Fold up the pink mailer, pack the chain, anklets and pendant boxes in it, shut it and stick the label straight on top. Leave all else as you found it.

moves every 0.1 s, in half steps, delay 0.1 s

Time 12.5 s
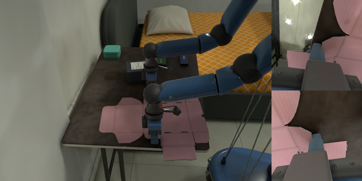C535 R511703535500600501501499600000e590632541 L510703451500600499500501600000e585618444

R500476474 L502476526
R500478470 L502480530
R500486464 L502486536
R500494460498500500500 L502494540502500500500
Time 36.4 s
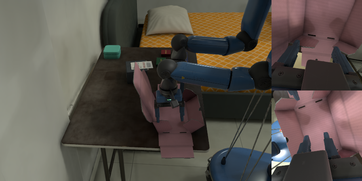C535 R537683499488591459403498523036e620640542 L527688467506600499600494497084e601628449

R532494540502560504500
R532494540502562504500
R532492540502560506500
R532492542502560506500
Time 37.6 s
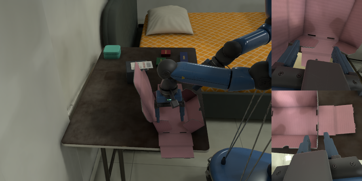C535 R558684518431572498492494599036e660632570 L527688467506600499600494497084e601628449

R506510500492514516500
hold
hold
hold
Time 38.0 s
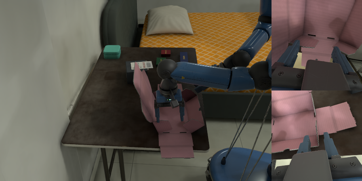C535 R561686518422562503503500600036e655630577 L527688467506600499600494497084e601628449

hold
R496502500
R494502500
R494502500
hold
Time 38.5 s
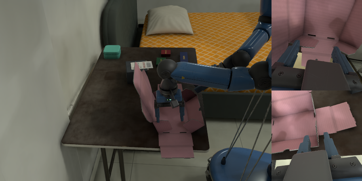C535 R560686518422563503504500600036e655631576 L527688467506600499600494497084e601628449

hold
R478516500500500498500
R458532500500500496464
R454534500500500496500
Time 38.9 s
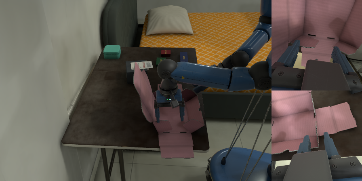C535 R559687518422563503504500600036e656631574 L527688467506600499600494497084e601628449

R460528500500500496500
R476518500
hold
R498502500
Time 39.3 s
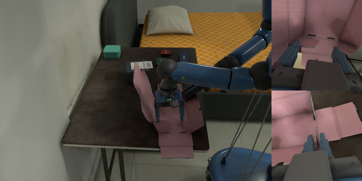C535 R551693518424565503504500600010e655634566 L527688467506600500600494497084e601628449

hold
hold
R490502500500500484500
R484502500500500472500
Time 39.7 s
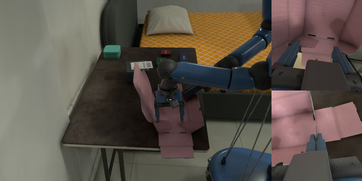C535 R551693519425566503504500600006e655634566 L527688467506600499600494497084e601628449

R482502500498500468500
R482504500498500468500
R482504500500500468500
R482504498500500468500
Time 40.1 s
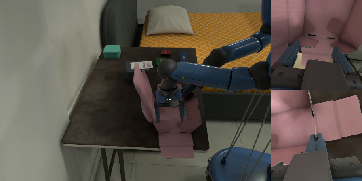C535 R548694519443582502503500600006e651637557 L527688467506600499600494497084e601628449

R482506498498500468500
R482508500498500468500
R484508500500500468500
R484510500500502468500
